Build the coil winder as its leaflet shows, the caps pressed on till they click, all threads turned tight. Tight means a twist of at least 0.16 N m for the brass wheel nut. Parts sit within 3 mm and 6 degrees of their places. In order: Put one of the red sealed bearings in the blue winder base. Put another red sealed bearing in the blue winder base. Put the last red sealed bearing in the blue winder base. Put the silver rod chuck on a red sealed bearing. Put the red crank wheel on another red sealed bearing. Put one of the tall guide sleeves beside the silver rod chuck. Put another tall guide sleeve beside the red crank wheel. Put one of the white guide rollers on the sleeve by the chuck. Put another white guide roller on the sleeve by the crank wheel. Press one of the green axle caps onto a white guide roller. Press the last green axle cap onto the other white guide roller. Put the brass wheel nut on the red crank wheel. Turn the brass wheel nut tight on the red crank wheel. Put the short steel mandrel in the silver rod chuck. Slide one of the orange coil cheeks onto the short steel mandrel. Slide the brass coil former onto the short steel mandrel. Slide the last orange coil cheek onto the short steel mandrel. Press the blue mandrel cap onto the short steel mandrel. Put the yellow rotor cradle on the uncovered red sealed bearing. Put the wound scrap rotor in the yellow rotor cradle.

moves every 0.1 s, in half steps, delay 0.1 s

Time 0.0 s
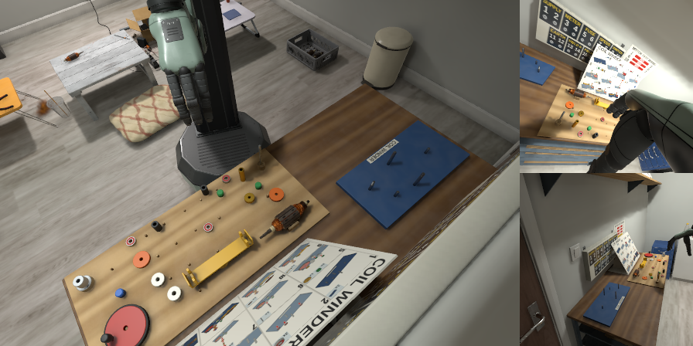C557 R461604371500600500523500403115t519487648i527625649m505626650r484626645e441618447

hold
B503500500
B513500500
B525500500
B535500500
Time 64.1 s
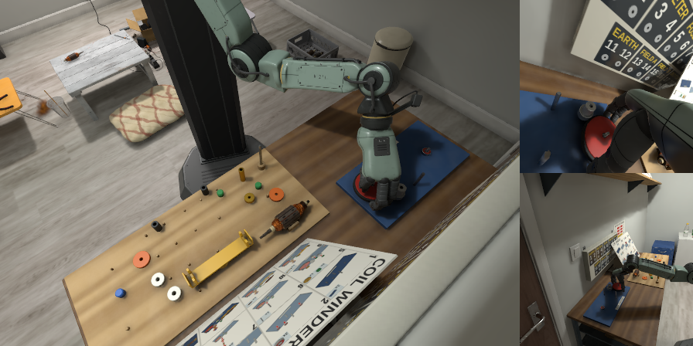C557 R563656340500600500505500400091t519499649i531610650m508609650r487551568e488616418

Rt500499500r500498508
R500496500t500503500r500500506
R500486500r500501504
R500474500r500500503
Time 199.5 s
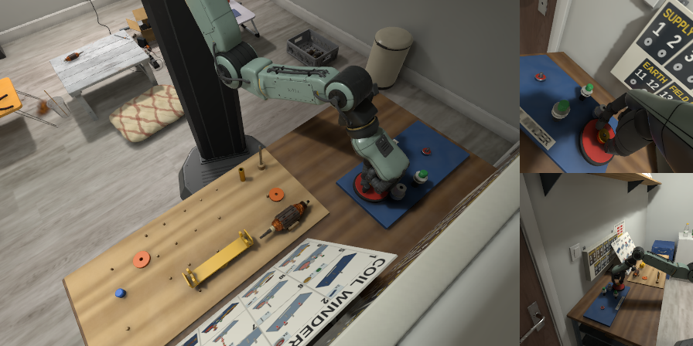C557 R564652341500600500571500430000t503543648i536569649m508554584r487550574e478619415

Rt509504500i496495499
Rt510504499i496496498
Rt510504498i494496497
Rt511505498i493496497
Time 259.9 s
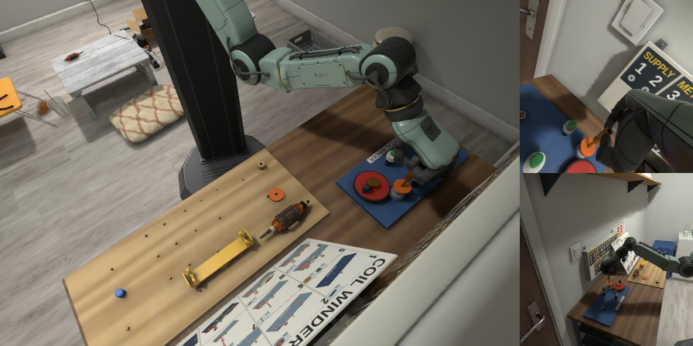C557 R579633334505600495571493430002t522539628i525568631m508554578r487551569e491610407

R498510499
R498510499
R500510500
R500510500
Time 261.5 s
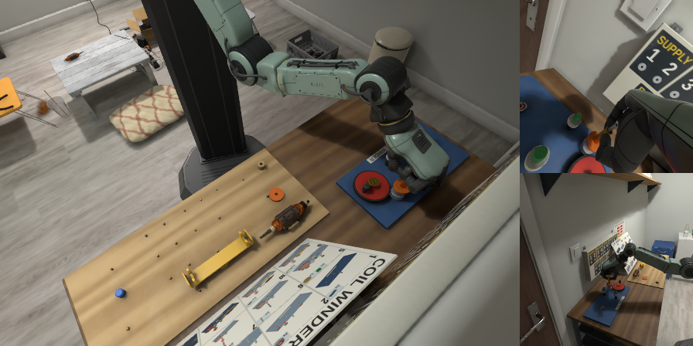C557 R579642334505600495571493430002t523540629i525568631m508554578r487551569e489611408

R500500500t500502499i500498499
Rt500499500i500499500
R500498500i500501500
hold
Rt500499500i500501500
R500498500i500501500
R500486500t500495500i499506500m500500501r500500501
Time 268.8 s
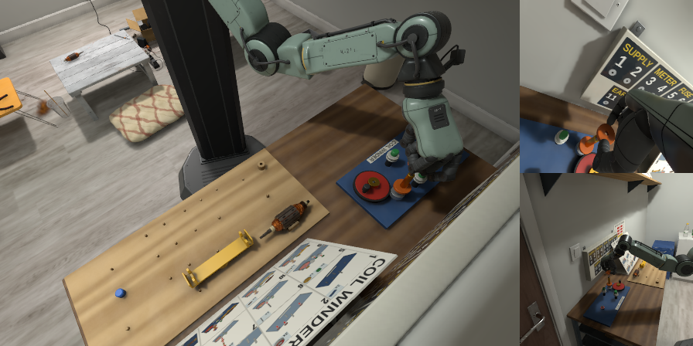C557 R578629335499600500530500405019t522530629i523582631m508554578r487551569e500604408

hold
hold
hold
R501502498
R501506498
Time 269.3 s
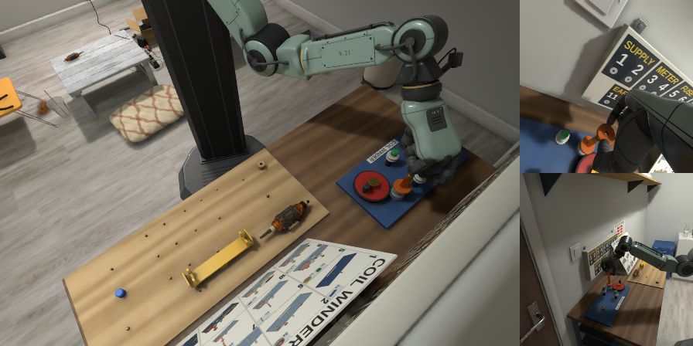C557 R578630335500600500530500404019t522530629i523582631m508554578r487551569e500605409

R501508498
R498510499
R498510499
R500508500
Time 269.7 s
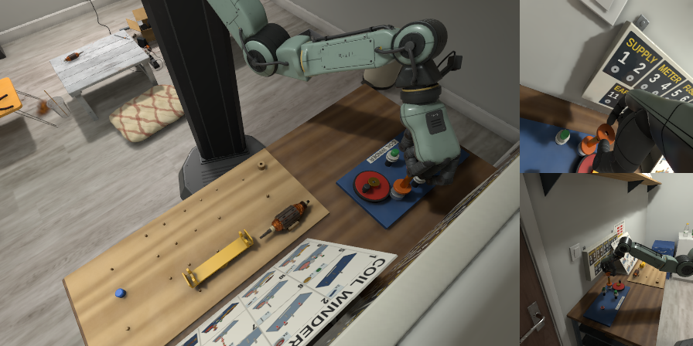C557 R578632335500600500530500404019t522530629i523582631m508554578r487551569e499605409

R500508500
R500510500
R500510500
R499510502
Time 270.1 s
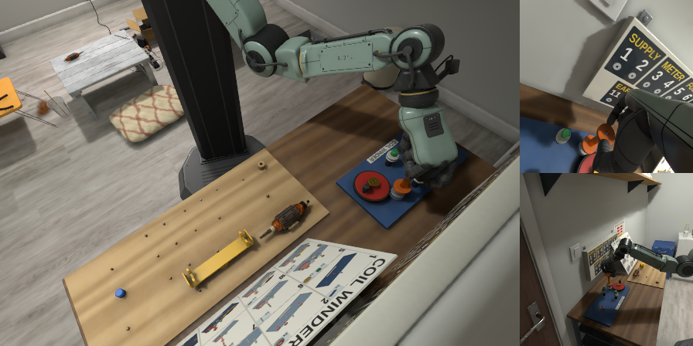C557 R578634335500600500530500404019t522530629i523582631m508554578r487551569e499605409

R499510502
R500510500
R500508500
R500508500
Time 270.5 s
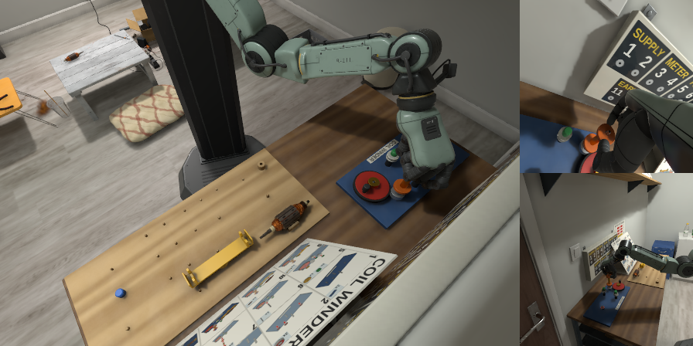C557 R578636335500600500530500404019t522530629i523582631m508554578r487551569e498606409

hold
hold
hold
hold
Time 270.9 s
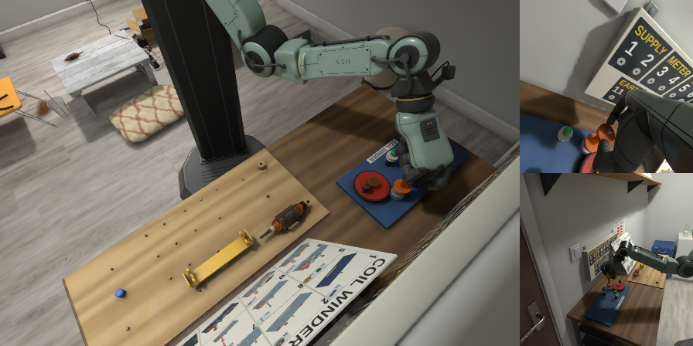C557 R578637335500600500530500404019t522530629i523582631m508554578r487551569e498606409

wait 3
Ri500496499
R500500500t500501500i500498500
Rt500499500i501500500
Ri500501500
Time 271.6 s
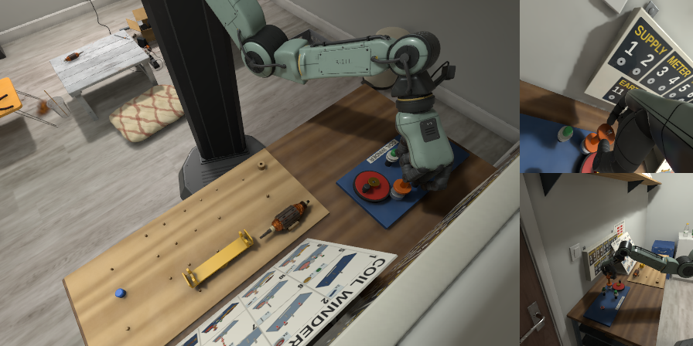C557 R578637335500600500530500404019t522530629i523582631m508554578r487551569e498606409

R500500500t500499500
R500496500t500498500i499502500
R500486500t500497500i499503500m500500501r500500501
R500476500i500504500m500499506r500498505
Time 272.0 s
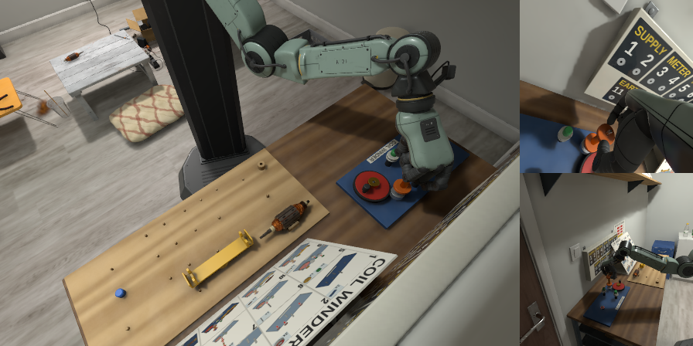C557 R578636335500600500530500404021t522528629i523583631m508554578r487551569e498606409

R500464500m500500507r500499506
R500460500m500500507r500499507
R500474500m500500506r500499505
Rr500499504
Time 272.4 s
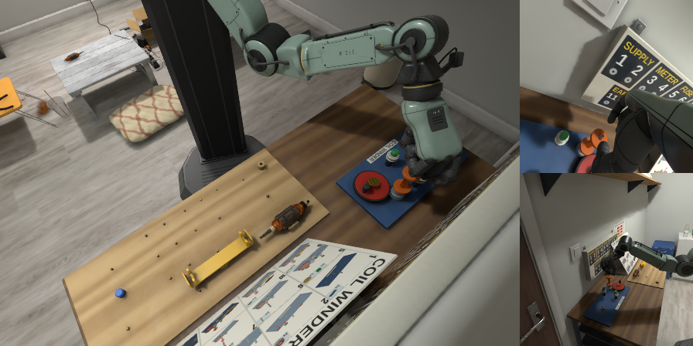C557 R579629335500600500530500404025t522526629i523587631m508553586r487549576e500604408

R500498500
Rm499500501
hold
Rm500500501
Rt500500501i499501502m500500501
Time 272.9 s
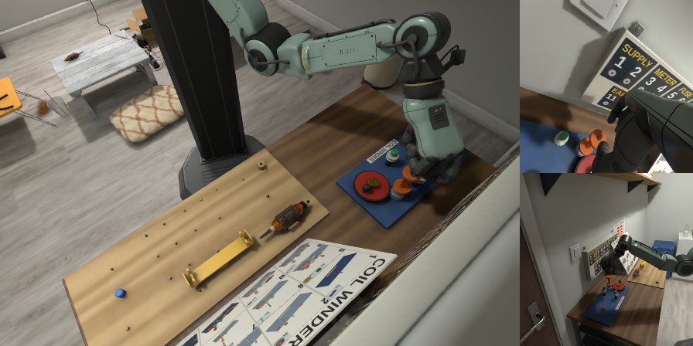C557 R578628335500600500530500404025t522526629i523587631m508553589r487548579e500604408

Rt501494509i500509511m500501513
Rt501480518i502523518m498511537
Rt500470517i504532514m499545554
Rt500470508i507525505m500568542
Rt497483501i507512500m502549520
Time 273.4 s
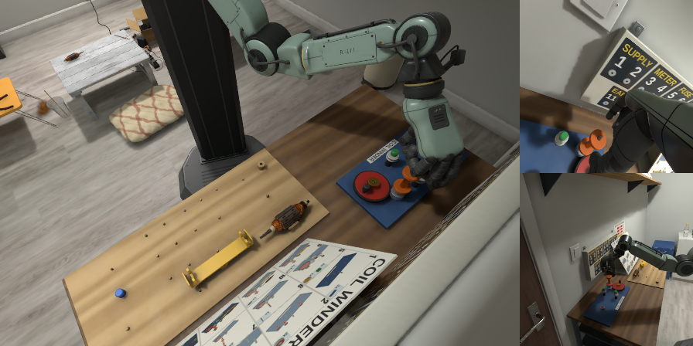C557 R579628335500600500530500404064t523506647i524612649m506567631r487548579e500604408

Rt497493499i504504500m502527502
Rt497497499m501512500
hold
hold
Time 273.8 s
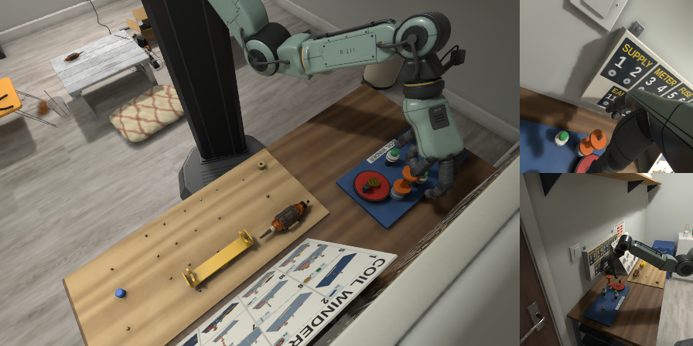C557 R579628335500600500530500404115t520488648i530625649m508622650r487548579e500604408

Rt500499500
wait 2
R476504491t500508501i501497500m500497499
R447506482t500512501i501494500m500494499
R423508475t500512501i500492500m500491500
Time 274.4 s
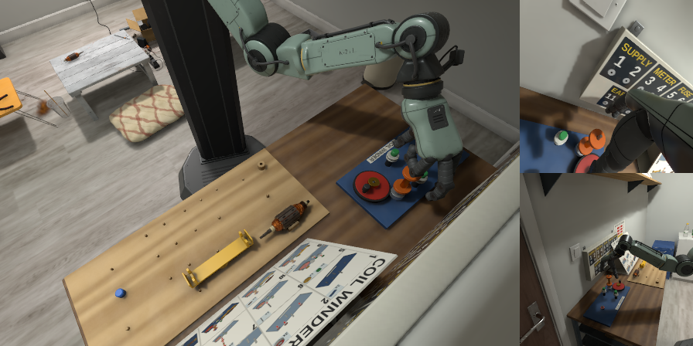C557 R577629334500600500530500404115t519489648i530622650m508625650r487548579e499605408

R406510469500502500500t500510500i500493499m500490501
R401510466t500509500i500492499m500489500
R400510464t500510500i500491500m500489500
R400512464t500511500i500490500m500490500
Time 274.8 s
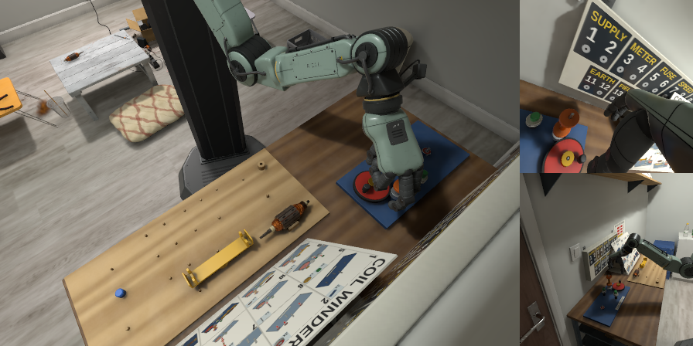C557 R557631328500600500529500404088t520504649i531611650m508612650r487548579e487612408

R401512466t500511500i500490500m500490500
R401510466501502503500t500510500i500490500m500489500
R401512466t500510500i500490500m500489500
R401512466500502500500t500509500i500489500m500489500
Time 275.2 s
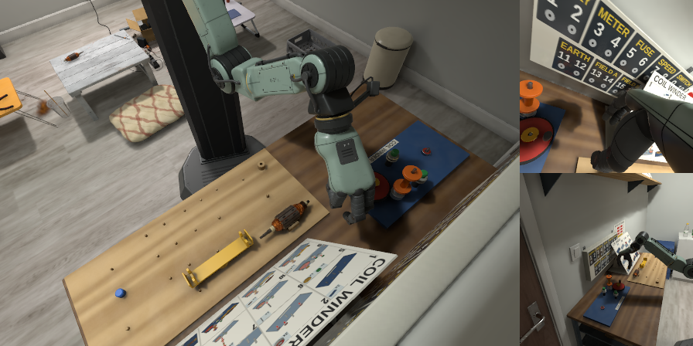C557 R535633320500600500529500404062t520517649i531598650m508598650r487548579e475617407

R400510464t500509500i500489500m500489500
R399510466500502500500t500509500i500489500m500489500
R401512466t500509500i500494500m500490500
R401512466499502502500t500503500i500494500m500495500
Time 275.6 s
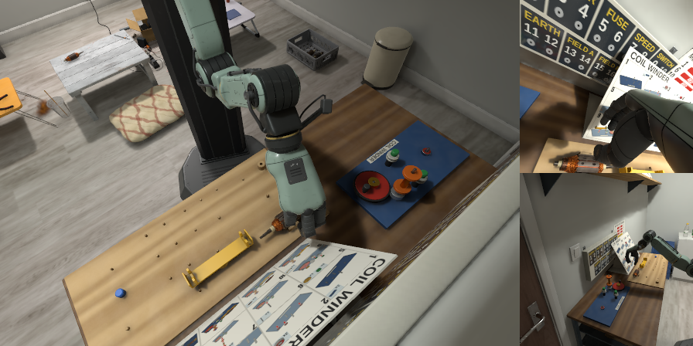C557 R512635313501600500528500404036t519528649i531584650m508584650r487548579e464620407

R402510465499502502500t500503500m500497500
R402510465t500502499i500497499m500498499
R401512466500502500500t501509498i500495499m500495499r500501498
R399512466t500499500i500499500m501500500r500500501
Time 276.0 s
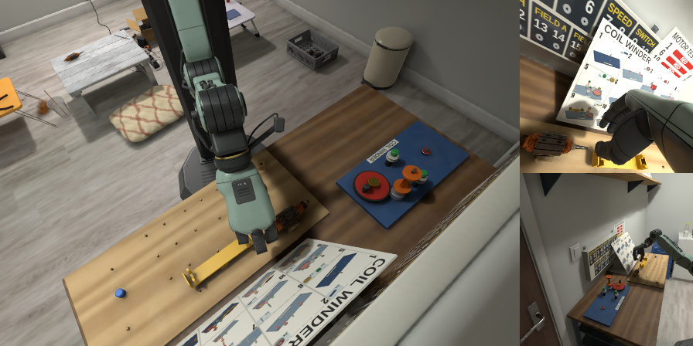C557 R490638305500600500527500404025t520534649i531578650m508578650r487548579e456621406

R399512466499502502500t500503500i500498500m500499500r500500499
R401510466t499497501i500502500m500502501r500500501
R401510466500502500500
R401510466500504500500r500500501
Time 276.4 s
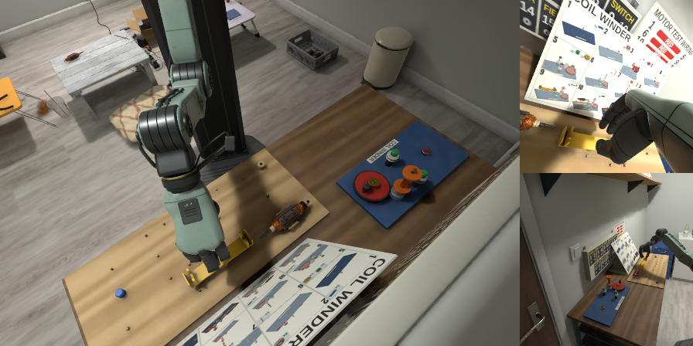C557 R467641297500600500526500403020t520537648i531575650m508576650r487548579e447620403

R401510466
R401510466
R401510466
R402510465499502502500
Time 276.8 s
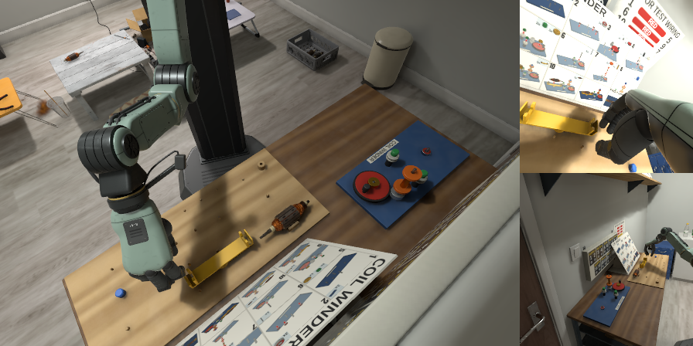C557 R445643290500600500524500403023t519535649i531577650m508577650r487548580e439617397

R403512467
R411512469
R422512474
R441514481
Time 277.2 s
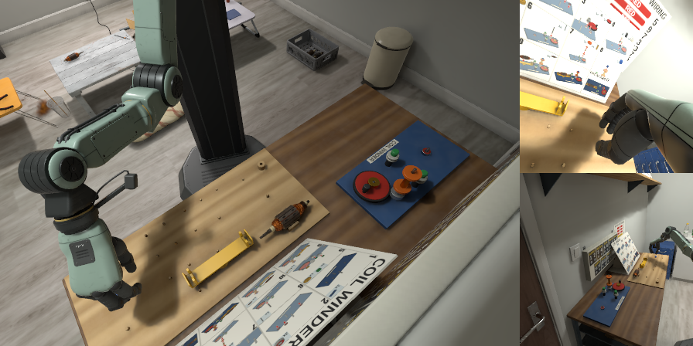C557 R423646282500600501524500403023t519535649i531577650m508577650r487548580e430612391

R459514487
R481506493
R496502498
hold
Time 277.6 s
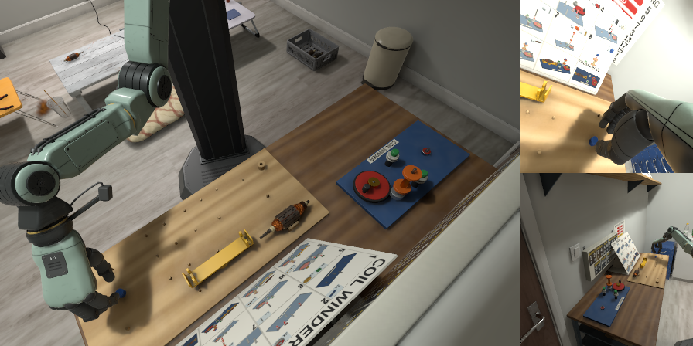C557 R413648279500600500524500403023t519535649i531577650m508577650r487548580e425609388

hold
R500520500
R500540500
R500544500
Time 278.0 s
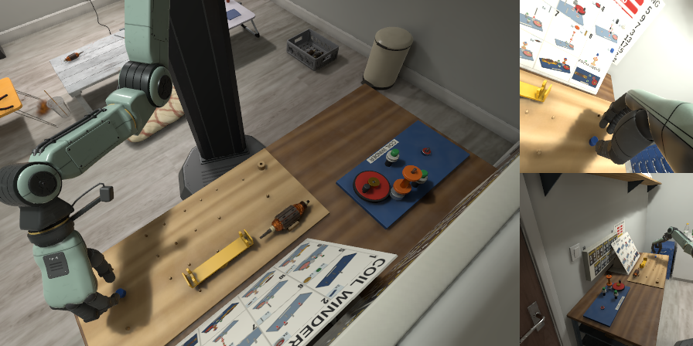C557 R413650279500600500524500403023t519535649i531577650m508577650r487548580e426610388

R500536500
R500526500
R500516500
R501508503
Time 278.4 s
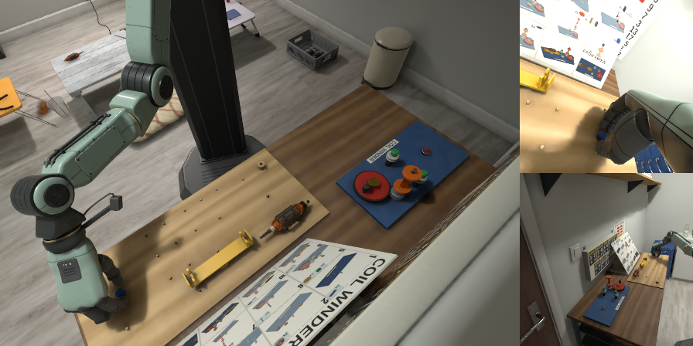C557 R413659279500600500524500403023t519535649i531577650m508577650r487548580e426610389

hold
R500500500
hold
Rt500502500i500499500m500498500
Rt500505500i500496500m500494500
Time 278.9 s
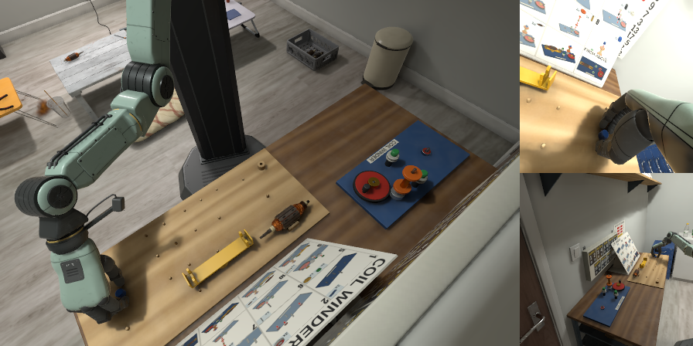C557 R414660279500600500523500403023t519535649i531577650m508577650r487548580e426611389

Rt500505500
Rt500505500i500496500m500494500
Rt500504500i500496500m500494500
Rt500504500i500496500m500494499
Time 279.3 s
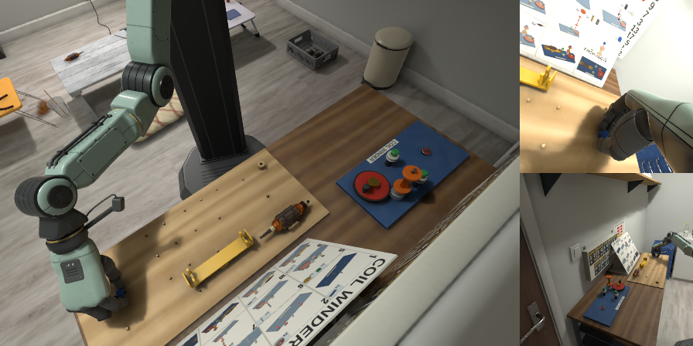C557 R414660279500600500523500403012t520540649i531573650m508570650r487548580e426611389

Rt500499500i500495500m500500499
Rt500506498i499499499m500497498
Rt501516495i499496498m499493497r500500497
Rt502520494i499495498m499491497r500500496
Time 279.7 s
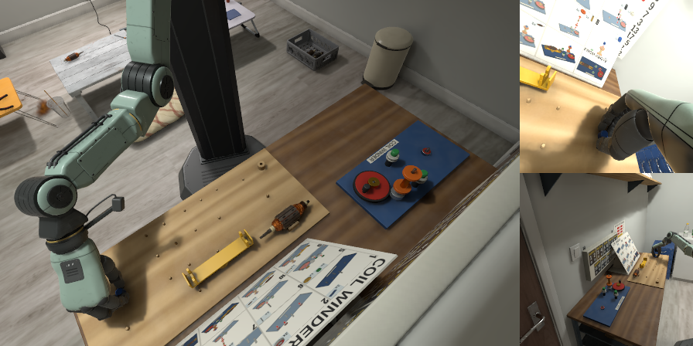C557 R414660279500600500523500403009t520541649i531570650m508568650r487548579e426611389

R500498500t501517495i499493498
R502484501t501515495i498492497m500492496r500500497
R505466503i498491497r500500497
R523456508r500500497
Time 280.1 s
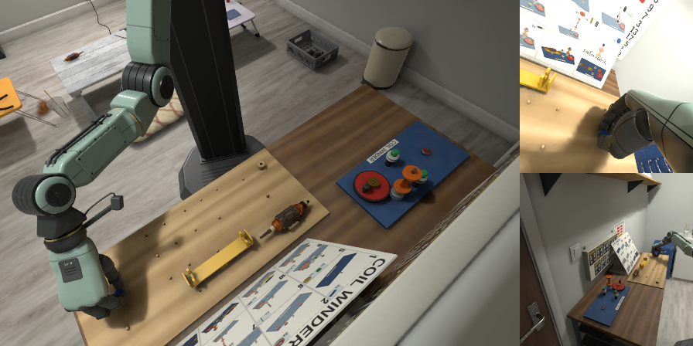C557 R414657279500600500523500403006t520544648i531571650m508568650r487549575e426611389

R546454515500498500500r500501497
R570460524500496500500t500517494i498490497m500491496r500501497
R587470530500496500500t500519493i498489496m499490496r500501497
R596478532500494500500t501522492i498488496m499489495r500501497
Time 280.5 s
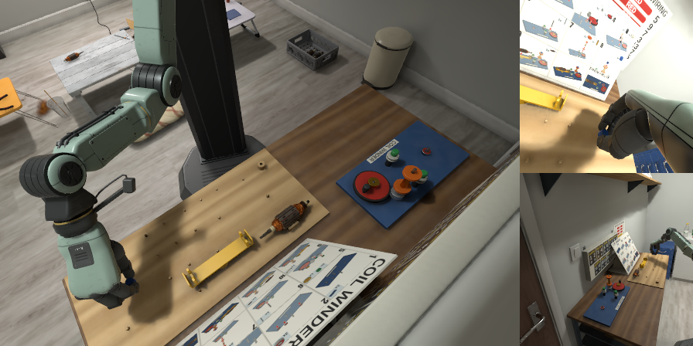C557 R426648283499600499525499403006t520544648i530571650m508567650r487550571e430613392

R597482533503494499500
R597484535503494499500r500501498
R597484535500494500500r500501499
R597486533501494498500
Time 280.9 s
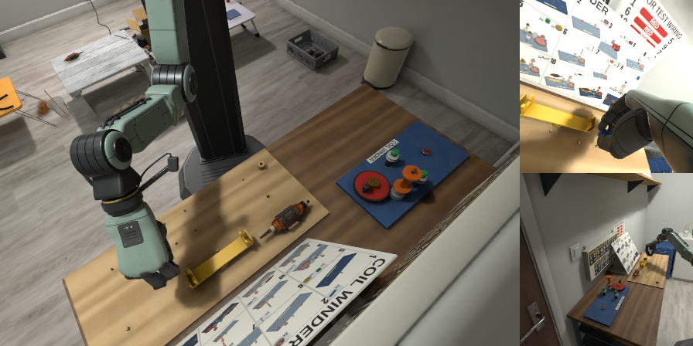C557 R447644291499600499529499404005t520544648i531571650m507567650r487551568e439618398

R597486533501494498500
R597484533501492498500
R595484534500492500500
R595484534500494500500
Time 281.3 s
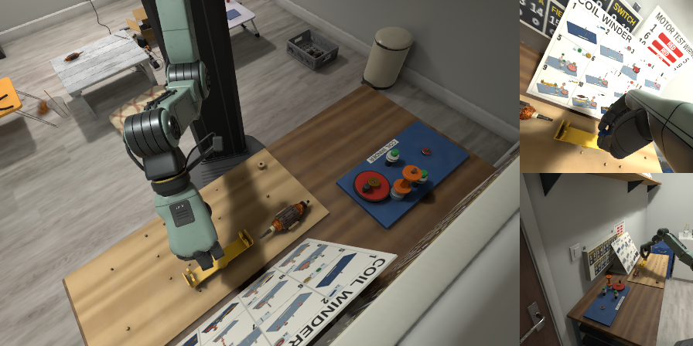C557 R469640298500600499534499406005t520544648i531571650m507567650r487551567e447620402

R595484534501494498500
R597484533501492498500
R597486533501492498500t500521492m500490495
R595484534500492500500
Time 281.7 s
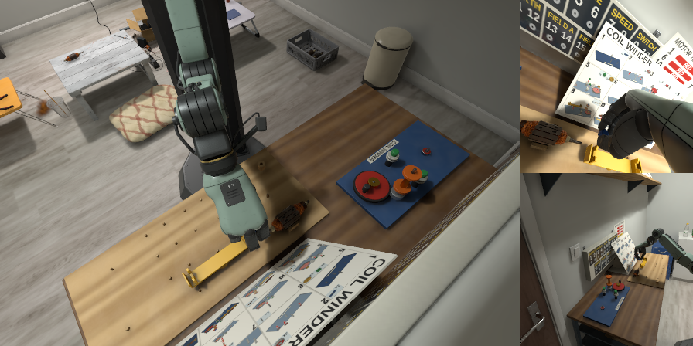C557 R491637306500600499539499408005t520544648i531571650m507567650r487551567e454621405

R595484534500492500500
R597484533501492498500
R597484535501494498500
R595484534500494500500
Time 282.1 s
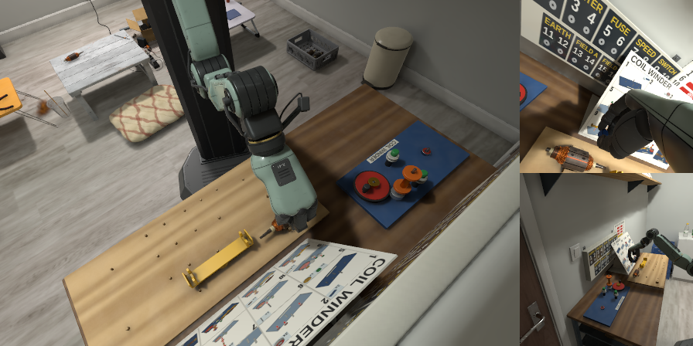C557 R513633313500600499544499410005t520544648i531570650m508567650r487551567e462620406

R595484534501492498500
R596484532501492498500
R597484533500494500500
R597484535498494499500t499519493i498489496m499491496
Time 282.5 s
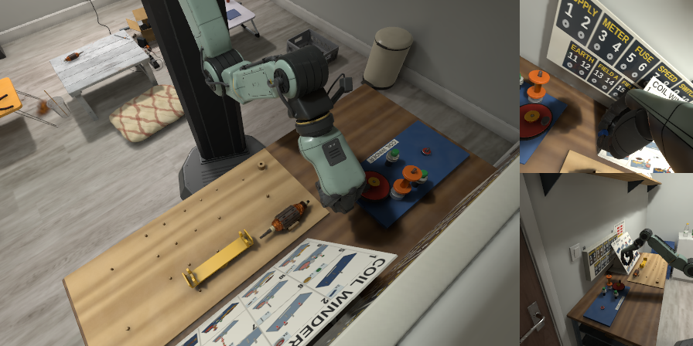C557 R534630321500600499548499412005t520544648i531570650m508567650r487551567e472617406

R595484534499494497500t500521492i498488495m499490495
R595484534501494498500
R595484534500494500500
R595486534t500519493i498490497m500491496
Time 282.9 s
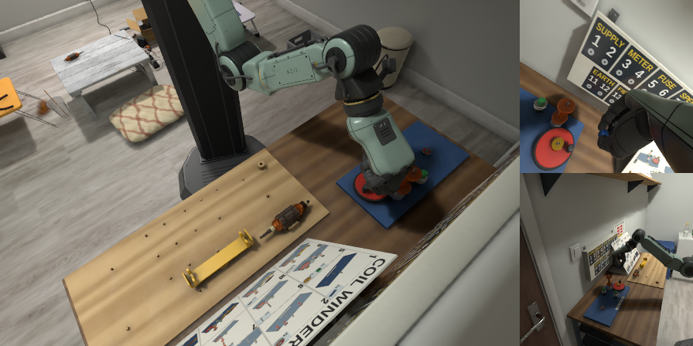C557 R556626328500600499552499415005t519544648i531570649m507567650r487551567e483613406

R589488531499496497500t501521492i497489496m500490495
R574490526
R555496519
R536504513501498498500t500518493i498490496m500491495
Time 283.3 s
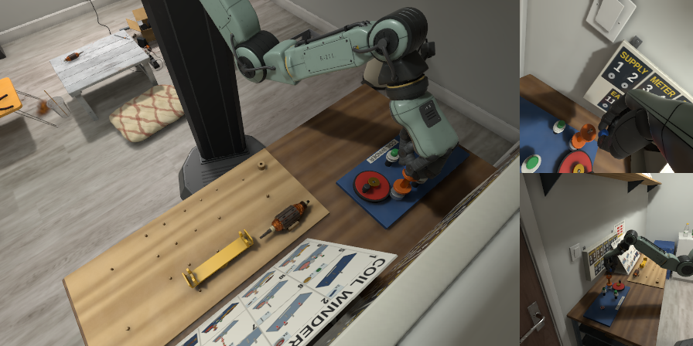C557 R574624335500600498554498416005t519544648i530570650m508567650r487551567e494607406

R521508508t500516494i499491496m500492496
R507506503t500514495i499492497m500493497
Rm499493497
R500500500
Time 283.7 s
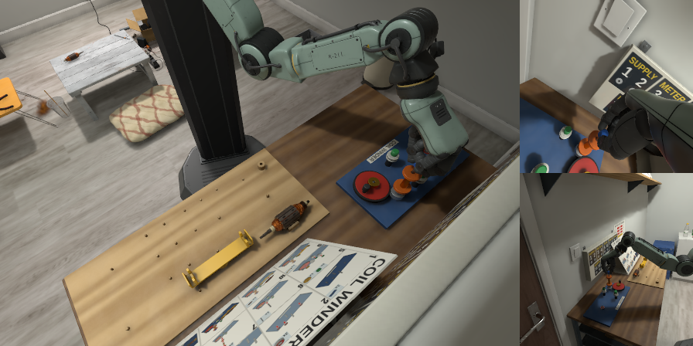C557 R578625336501600499555499416006t519543648i531570649m509568650r487551567e496606407

hold
hold
R498502499
R497506501
R499510502
